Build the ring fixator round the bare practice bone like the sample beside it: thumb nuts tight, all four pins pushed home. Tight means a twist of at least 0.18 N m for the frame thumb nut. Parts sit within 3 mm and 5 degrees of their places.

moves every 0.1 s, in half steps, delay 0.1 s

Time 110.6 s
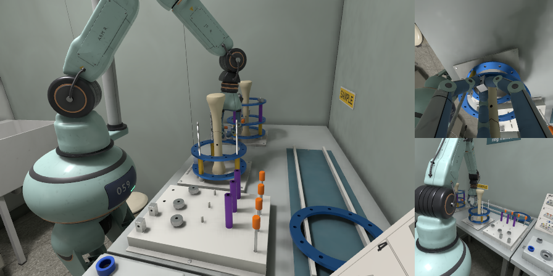C519 R512562444487599497543502410014t500483646i511505645m486507646e457443429

Rt500495500i504503500m495502500
Rt500493500i508505501m493504500
Rt500496500m495504500
hold
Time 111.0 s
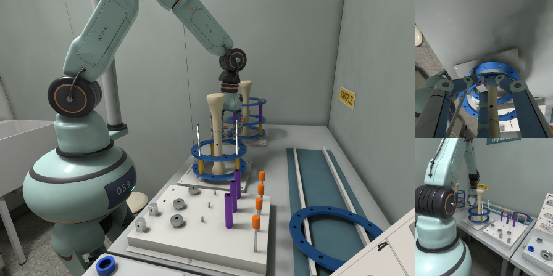C519 R512563444487599497543502410026t500477646i516509645m481510646e457443429

R500498500i503502501m499501500
R502486499
R504470503
R505450511500502500500
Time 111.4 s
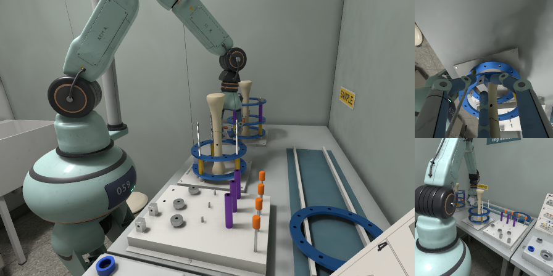C519 R512560444487599497543502410031t500476646i520511646m479512646e455442429

R505432520502504499500
R503420539502506499500
R497414555502508499500
R490414562502508499500
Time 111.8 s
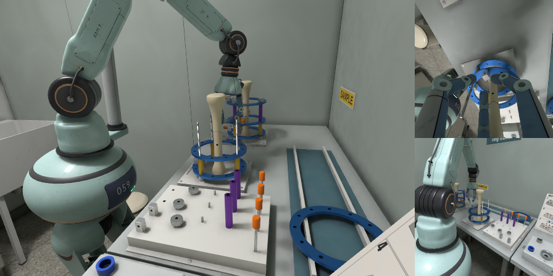C519 R513545450488599498539503408031t500476646i520511647m479512646e448437430

R481416562502506499500
R468426550503506501500
R457438531503504501500
R446456499502504499500
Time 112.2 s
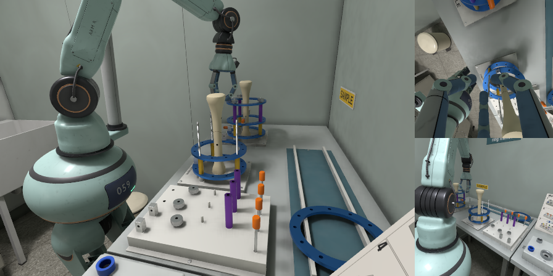C519 R507528462489599500535504406031t500476646i520511647m479512646e439433430

R438474467502504499500
R436488440503506501500
R437498419503506501500
R441506408502504499500
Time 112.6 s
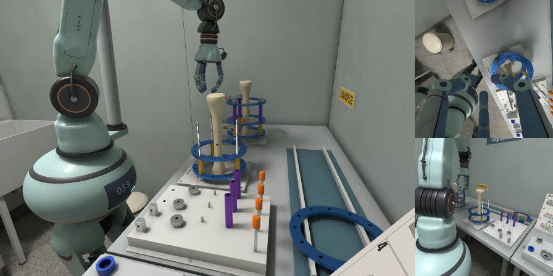C519 R494523453490599502531505405031t500476646i520511647m479512646e423427423

R446510404502504499500
R450512404502504499500
R456514402500504500500
R457514399500504500500
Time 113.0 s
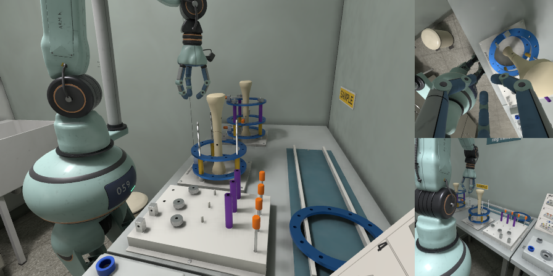C519 R482525432491599505529507404031t500476646i520511647m479512646e410425418

R459514400500504500500
R462514396500504500500
R465514397500504500500
R467516396500502500500
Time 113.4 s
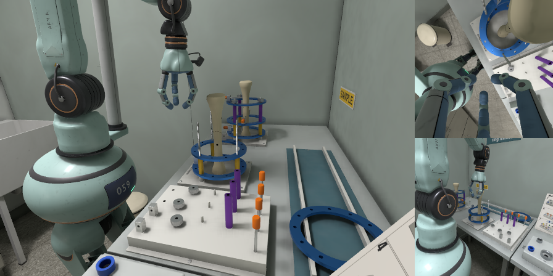C519 R474528410492599507525509404031t500476646i520511647m479512646e404424419

R467518394500502500500
R470522395500502500500
R472528394500502500500
R476540398500502500500
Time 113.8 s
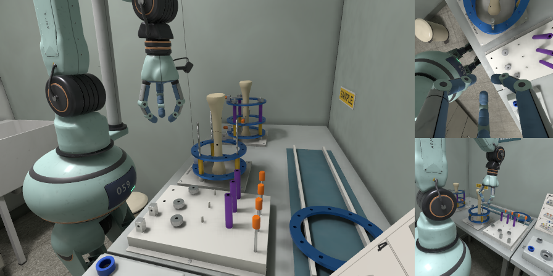C519 R466533388492599509523510403031t500476646i520511647m479512646e409424418

R481554407500502500500
R486574423
R490590441500500500500
R495600461500500500500
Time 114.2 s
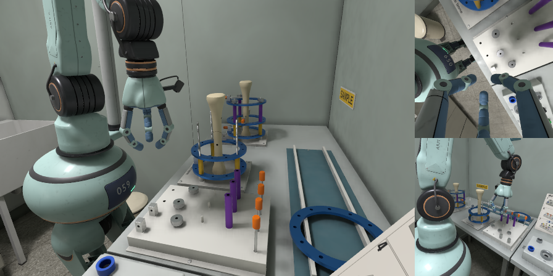C519 R463546370493599510522512403031t500476646i520511647m479512646e421427406

R497606475500502500500
R500594487
R499576494501500497500
R499552498
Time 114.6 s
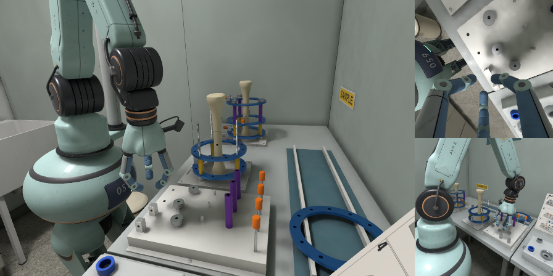C519 R462565365493599512521513403031t500476646i520511647m479512646e431433395

R500534500
R500514500
R500504500
hold
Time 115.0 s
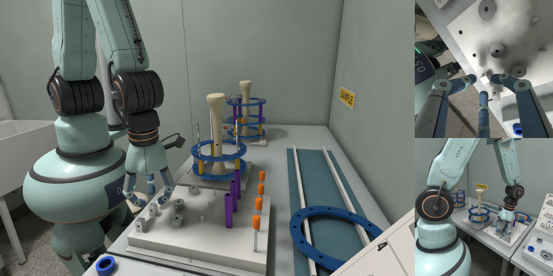C519 R462573365494599512522513403031t500476646i520511647m479512646e436436390

hold
hold
R500514500
R500528500
R500530500
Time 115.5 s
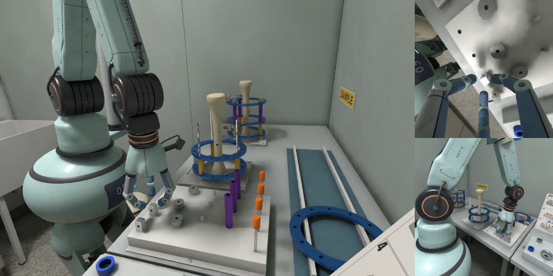C519 R462575365494599512522513403031t500476646i520511647m479512646e437437389

R500524500
R500514500
R500506500
hold
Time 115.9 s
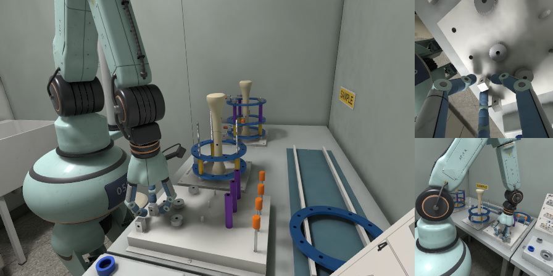C519 R462580365494599512521513403031t500476646i520511647m479512646e440440386

Rt500505500i495497500m504498500
Rt500511500i490495500m510495500
Rt500506500i495497500m505497500
Rt500503499i494497498m505497498
Rt500506497i491495495m509494495
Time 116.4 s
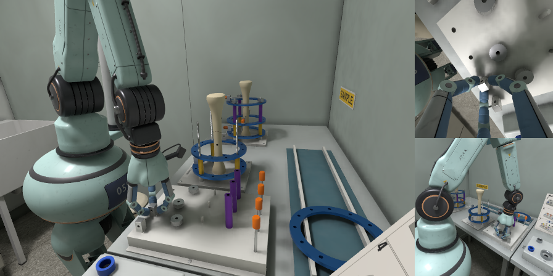C519 R462580365494599512522513403018t500483647i514508647m485509647e440440386

Rt500510495i487493492m513492493
Rt500508496i491495495m509494495
Rt500506497i496497498m506495497
hold
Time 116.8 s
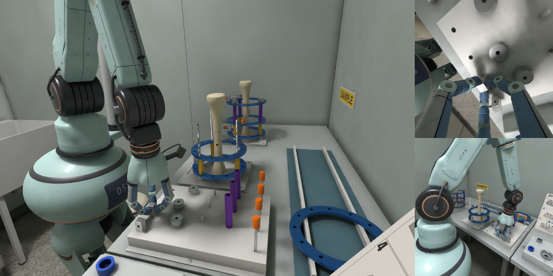C519 R462580365494599512522513403012t500484645i510506644m487509645e440440386

hold
R500488500m505494497
R500478500
R501478502
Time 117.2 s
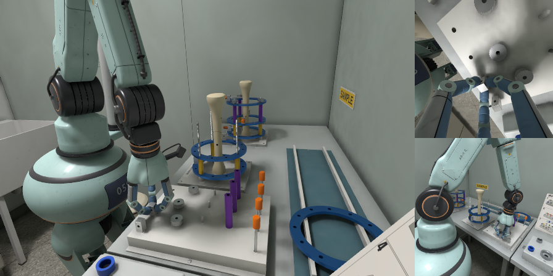C519 R462578365494599512522513403013t500484646i511506645m487509646e439438387

R505482506
R521480517
R537476531
R552470544
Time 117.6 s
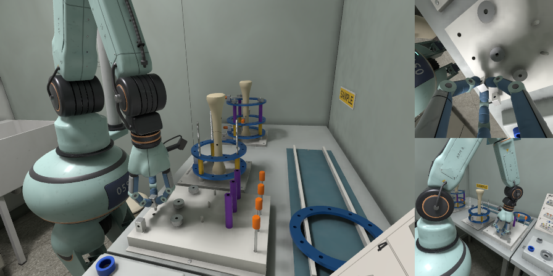C519 R464574367494599512522513403013t500484646i511506645m487508646e438437390

R565464553t500507497i495496497m506493496
R572464554i494496496m507492495
R575466555t500509496i493495496m508491494
R577468559i493495496m509491494
